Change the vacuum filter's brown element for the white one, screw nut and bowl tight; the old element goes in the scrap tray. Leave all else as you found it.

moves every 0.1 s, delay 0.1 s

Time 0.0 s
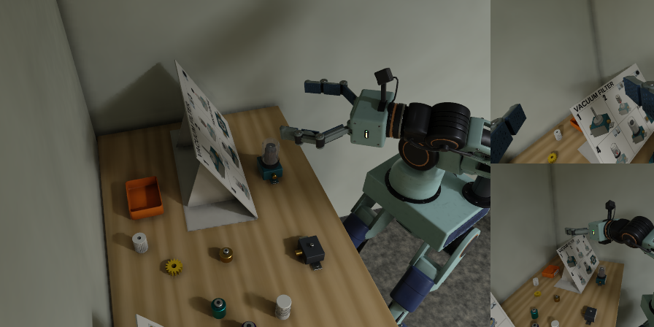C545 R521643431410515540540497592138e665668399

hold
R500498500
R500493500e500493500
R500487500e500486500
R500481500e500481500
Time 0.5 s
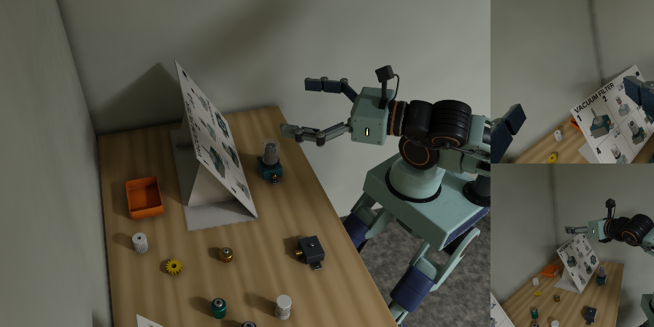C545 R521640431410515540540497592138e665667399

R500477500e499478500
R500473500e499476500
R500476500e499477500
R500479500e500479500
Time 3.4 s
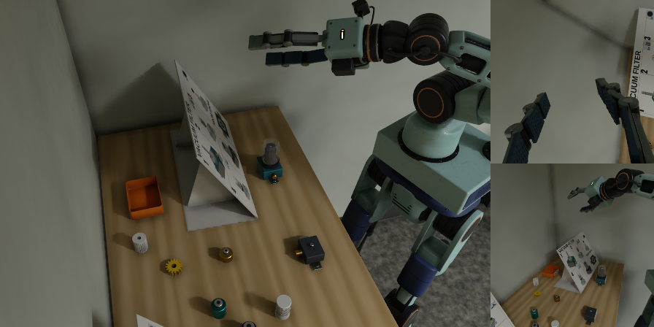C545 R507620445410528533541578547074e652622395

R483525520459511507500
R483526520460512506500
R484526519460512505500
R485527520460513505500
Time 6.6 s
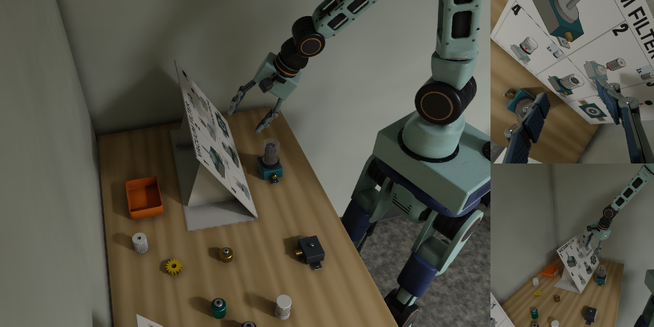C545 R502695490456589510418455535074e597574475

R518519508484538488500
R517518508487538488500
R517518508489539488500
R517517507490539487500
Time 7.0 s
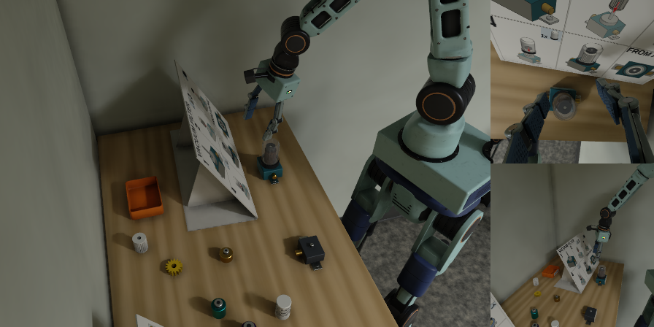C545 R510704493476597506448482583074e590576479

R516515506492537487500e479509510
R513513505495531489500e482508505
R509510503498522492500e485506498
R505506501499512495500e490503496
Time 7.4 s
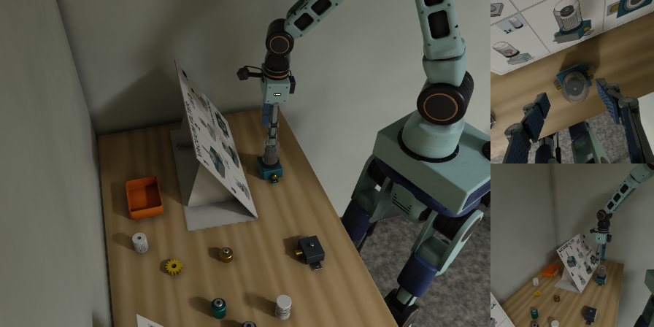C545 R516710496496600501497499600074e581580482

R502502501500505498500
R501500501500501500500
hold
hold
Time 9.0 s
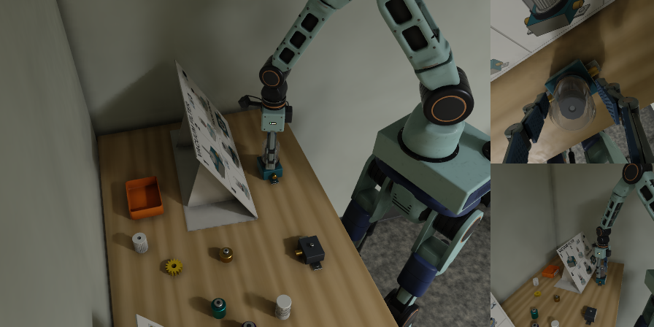C545 R518734496500600500508500600074e561590477

R500500500500500500460
R500500500500500500460
R500500500500500500460
R500500500500500500460
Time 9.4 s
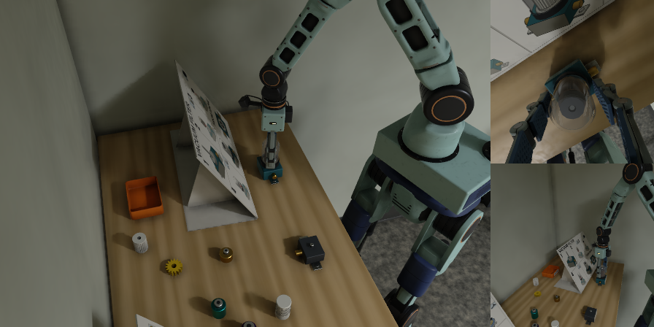C545 R518734496500600500508500600059e561590477

R500500500500500500460
R500500500500500500490
R500500500500500500490
R500500500500500500490
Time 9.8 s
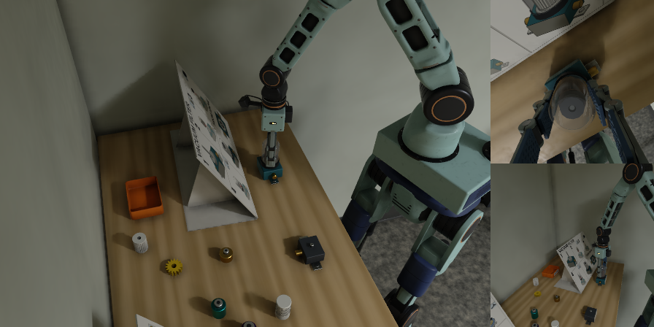C545 R518734496500600500508500600049e561590477

R500500500500493500500e499500499
R500500500500480500500
R501500500500466500500
R500500500500454500500
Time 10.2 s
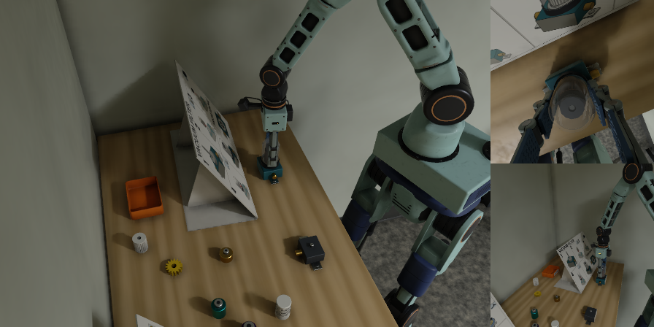C545 R518734496500600500490500599049e561590478

R500500500500447499500
R500500499500447499500
R500500499500447500500
R500500499499448500500
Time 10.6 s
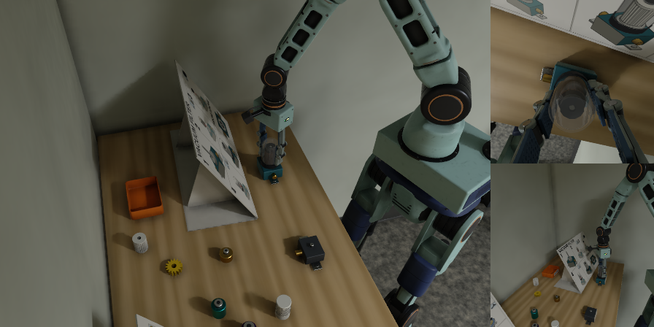C545 R518734497500600501423500564049e563589483

R500500499499447499500
R500500499499447499500
R501500499499447499500e506503520
R501500498500448499500
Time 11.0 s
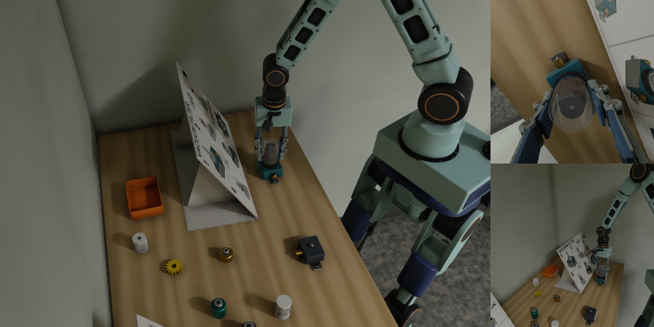C545 R518734497500600500401500489049e565590490

R501500498500448499500
R501500499500448499500e506505521
R501500499500447499500
R501500499500447499500
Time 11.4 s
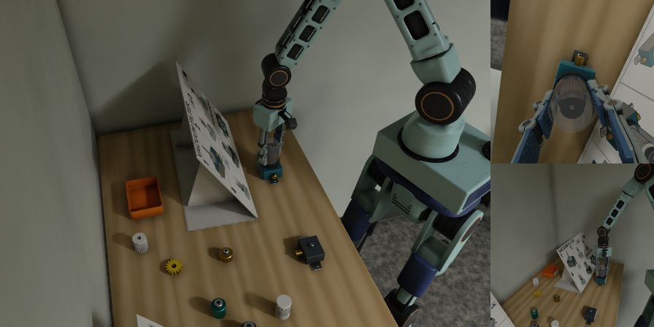C545 R518734497499600500438500422049e568591498

R501500499500448499500
R501499499500448499500
R501499500501447499500e505508521
R501499500501447499500
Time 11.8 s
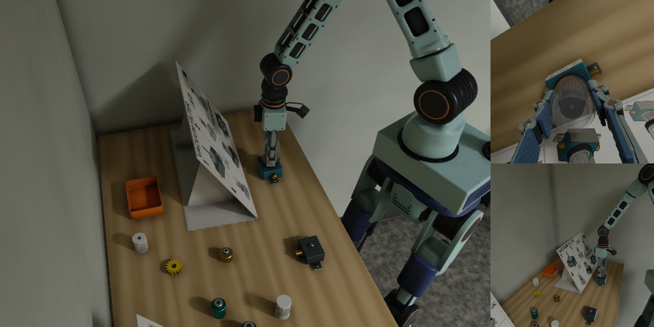C545 R518734497499600500512500401049e570594506

R501499500501448499500
R501499500501448500500
R501499501501447500500e506511520
R501499501501447500500
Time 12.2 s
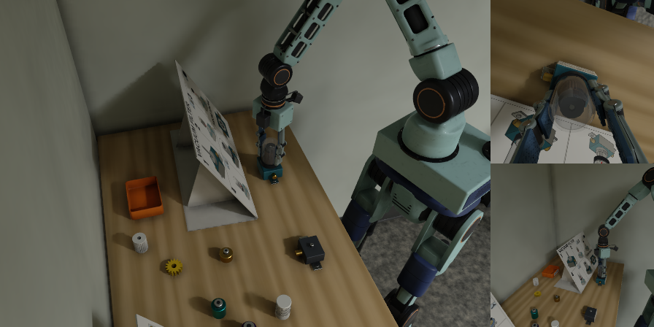C545 R518734496500600499580499440049e573598515

R500499501501448500500
R500499501501448501500e506512517
R500499502500448501500
R499499502500447501500
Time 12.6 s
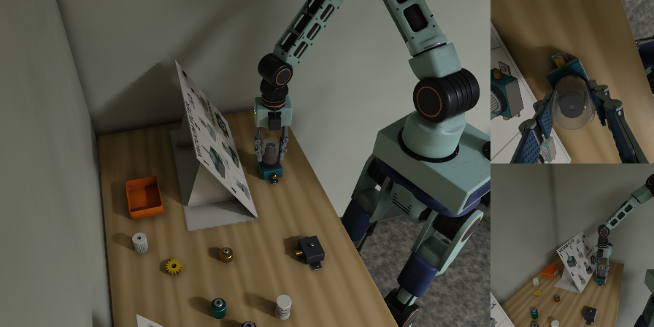C545 R519734496501600500599499515049e575603523

R499499502500447501500e506514516
R498499501500448501500
R498499501500447501500e506515516
R498499501500447501500
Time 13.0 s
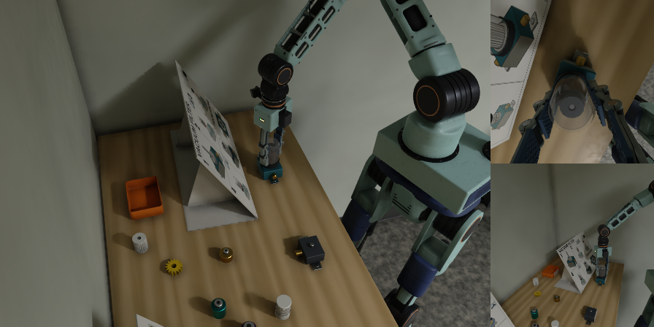C545 R519734496501600500559500581049e578609530

R498499501500452501500e505514513
R498499501500461501500e506517514
R497499501500474501500
R497499501500488501500
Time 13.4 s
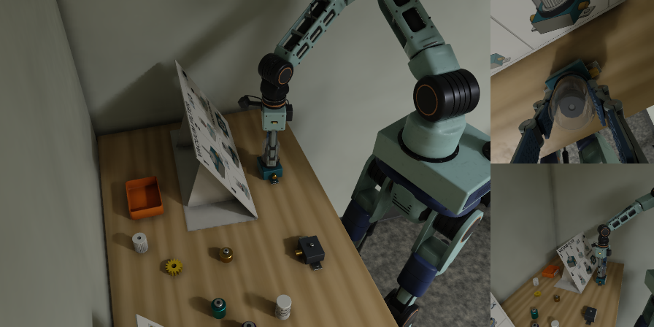C545 R519734497501600500497500600049e580616537

hold
hold
R497499500500501501514
hold
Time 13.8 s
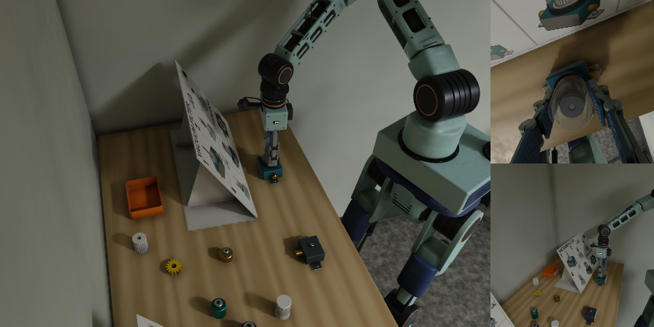C545 R519734497501600500491500600049e580618537

hold
hold
R501500500500502500500
R501500500500513500500e500499500
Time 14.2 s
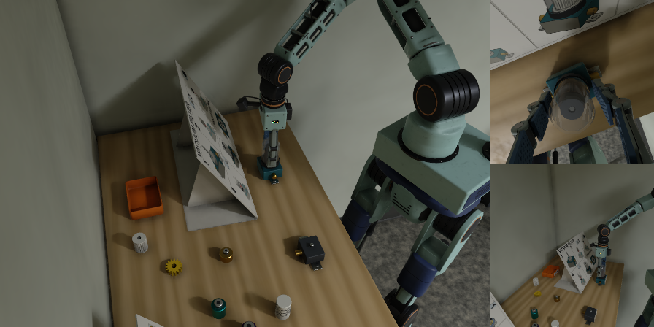C545 R518733497500600500492500600063e580617537

R500500500500527500500
R500500500500540500500
R500500499500548500500e497486489
R501500499499552500500
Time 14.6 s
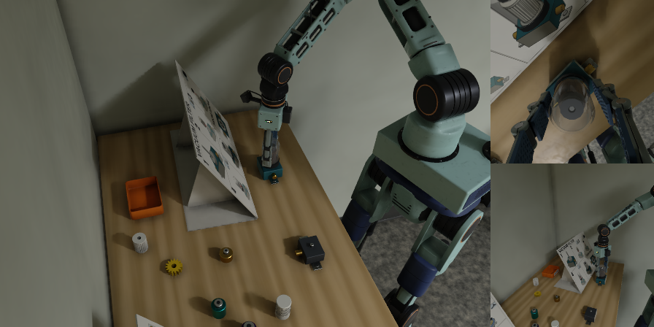C545 R518733497500600500537500593063e579615535

R500500500499553500500
R500500500500553500500e496485485
R500500500500553500500
R501500500500552500500
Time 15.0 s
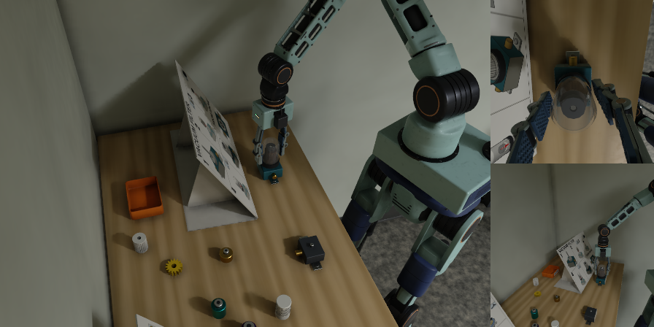C545 R518734497500600500592500538063e578608529

R500500500500552500500e495486484
R500500500500552500500
R500500500500553500500
R501500500500553500500e495488482
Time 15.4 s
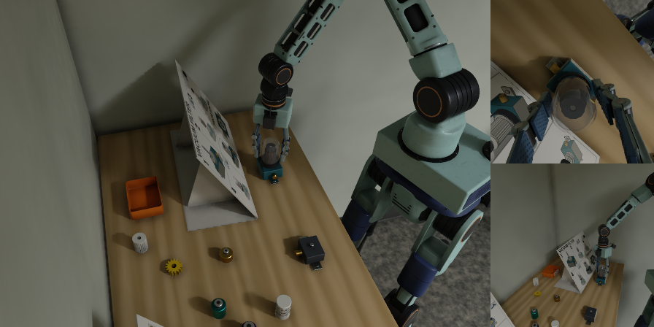C545 R518734497500600500592500461063e575602522

R501500500499553500500
R500500500499553500500
R499499500500552500500
R500500499500552500500e494491482
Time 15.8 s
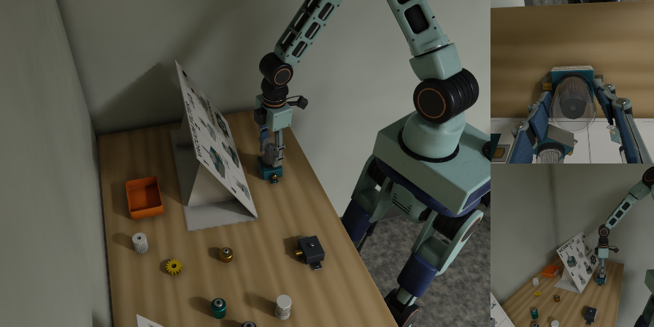C545 R518734497500600500536500407063e573597514

R501500500500553500500
R501500501500553500500
R500500500500552500500
R500500500500552500500e495495484
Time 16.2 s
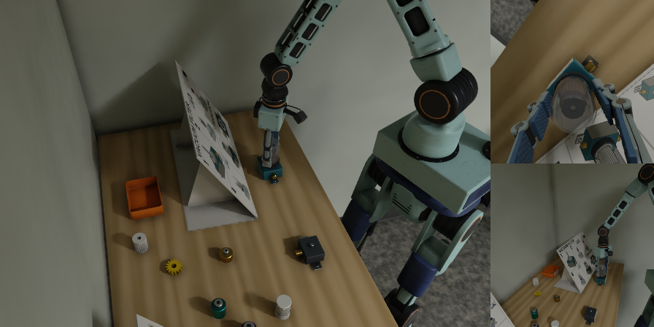C545 R519734497500600500459500409063e570593505

R500500500500553500500
R500500500500553500500
R500499499500552500500
R500500500500552500500e496497484
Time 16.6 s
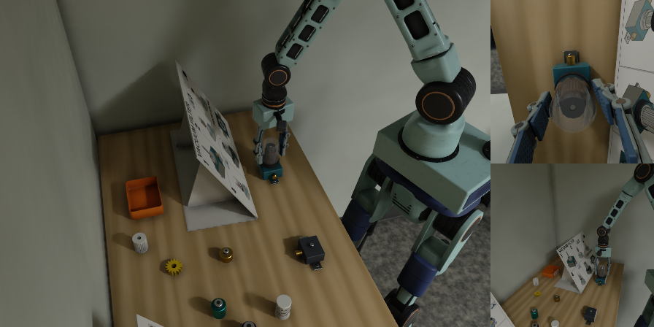C545 R518734497500600500406500466063e567591497

R500500501500553500500
R500500500500553500500
R500500499500552500500
R501500500500552500500e496499485
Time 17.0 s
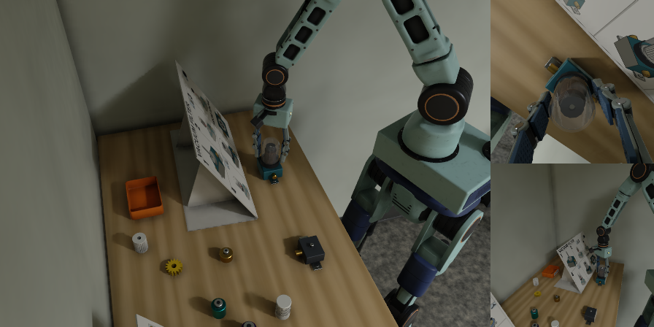C545 R518733497500600500410500544063e565590490

R501500501501552500500
R501500501501553500500
R500500499500551500500e495500485
R500500500500543500500
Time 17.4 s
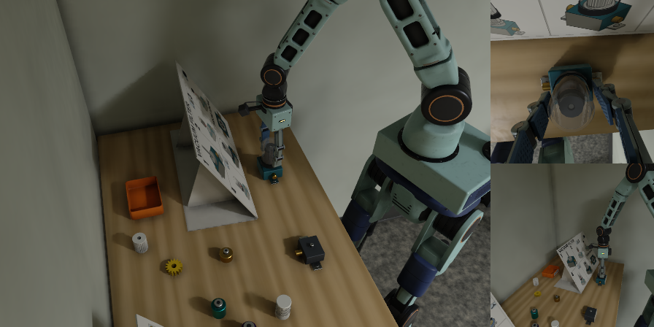C545 R518733497500600500468500595063e563589482

R500500501500534500500
R500500500500519500500e497501487
hold
hold
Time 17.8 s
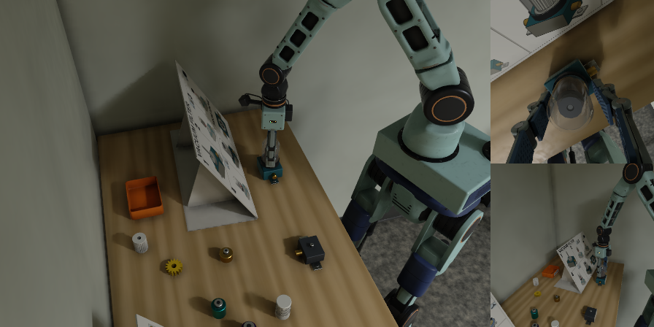C545 R518733497500600500509500600063e561589477

R500500500
R500500500500499500460
R500500500500500500460
R500500500500500500460
R500500501501500500460
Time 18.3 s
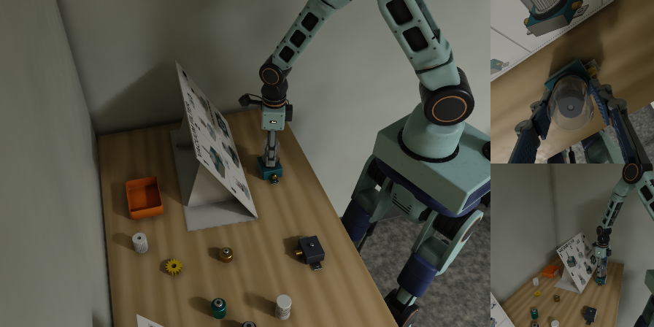C545 R518733497500600499509501600051e561590476

R500500501501500500490
R500500501501500500490
R500500501501498500490
R500500501500487500500
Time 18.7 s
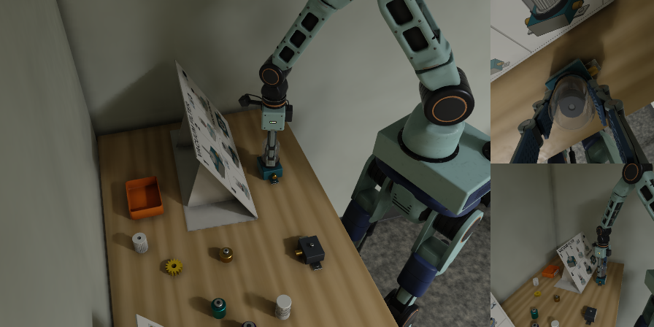C545 R518733496500600500509500600050e561590476

R500500501500473500500
R500500501500460500500
R500500501500451500500e504499517
R500500501500447500500
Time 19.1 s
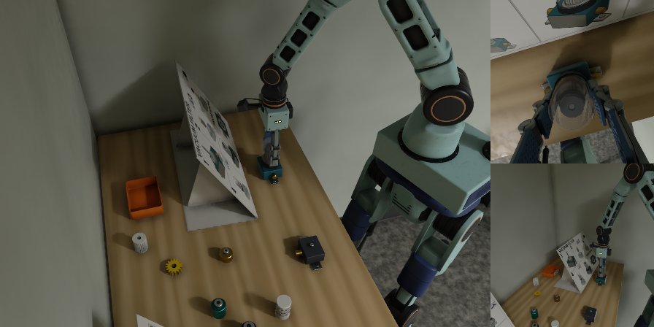C545 R518733497500600500473500596050e562589479

R500500500500447500500
R500500500500447500500e506501517
R501500500500448500500
R501500500500448500500
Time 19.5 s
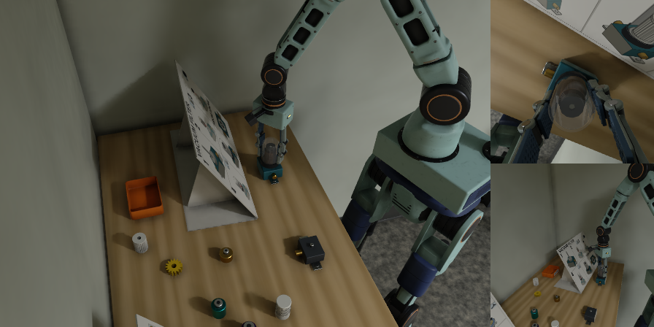C545 R518733497500600500412500547050e564589487

R501500500500447500500e505502519
R501500499500447500500
R502500499500447500500
R502500499499447500500
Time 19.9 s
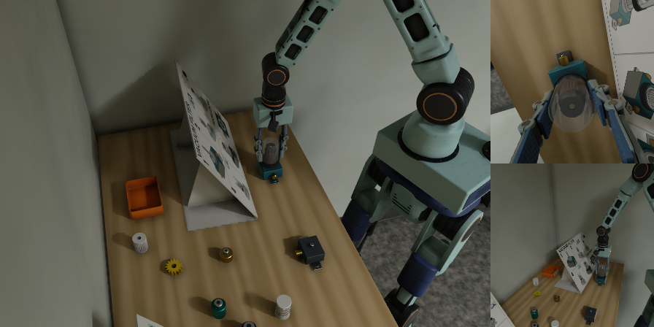C545 R518733497500600501404500470050e567590494

R502500500499447499500e506505521
R502500500500448499500
R502500500500448499500e507507521
R502500500500448499500
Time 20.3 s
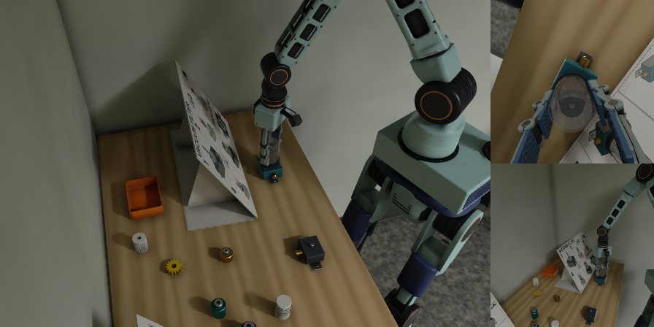C545 R518733497500600500455500411050e569592501

R503500500500448499500
R503500501500448499500
R502500501500447499500e506509522
R502500501500447499500
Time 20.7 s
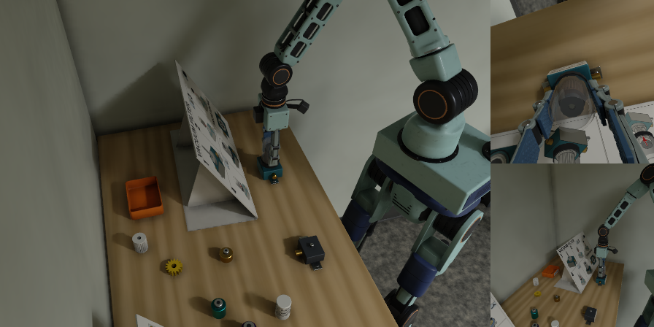C545 R518733497500600500532500405050e572595510

R502500501501447500500
R502500501501448500500e506512520
R502500502501448500500
R502500502500448500500
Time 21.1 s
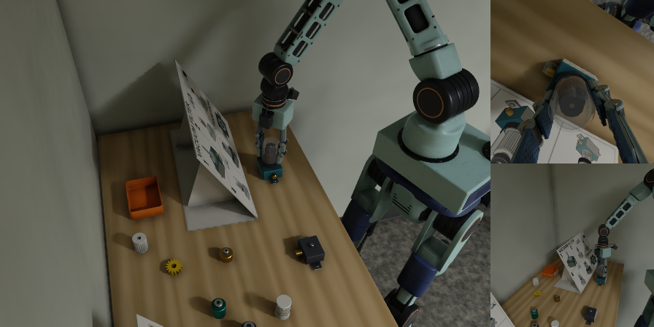C545 R518733496500600500590500457050e575600519

R501500502500447500500e506513519
R501500502501447500500
R501500502501448500500e506515517
R500500502500447500500
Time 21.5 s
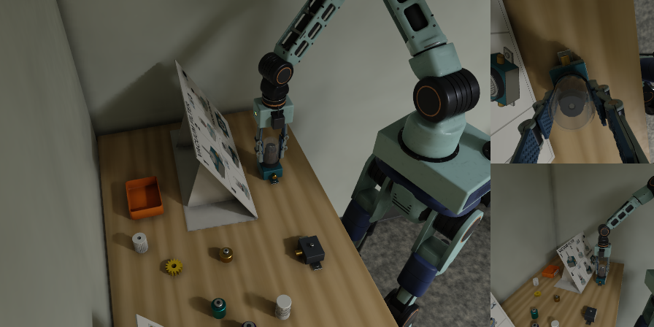C545 R519733496500600500594500534050e577605526

R500500502500447500500
R500500502500447500500e505514515
R500499502501449501500
R500498501501457501500e505512511
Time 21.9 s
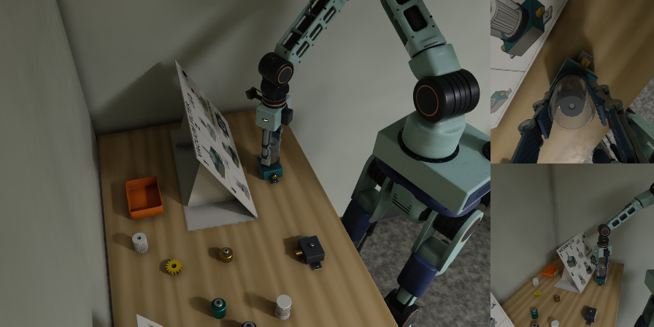C545 R519733496501600500541500591050e579612533

R500497501500466500500
R500497501500481500500
R500498500
R500498500
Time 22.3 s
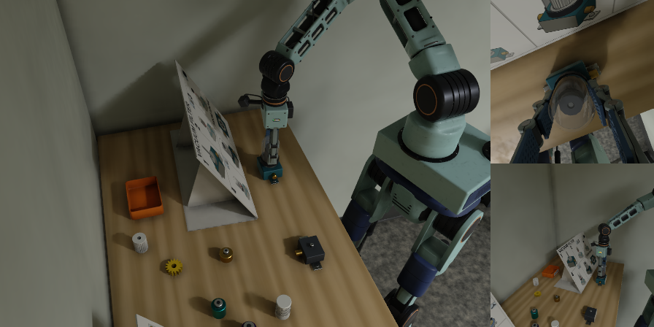C545 R519732497500600500492500600050e581616537

hold
hold
hold
R500493499500502500500
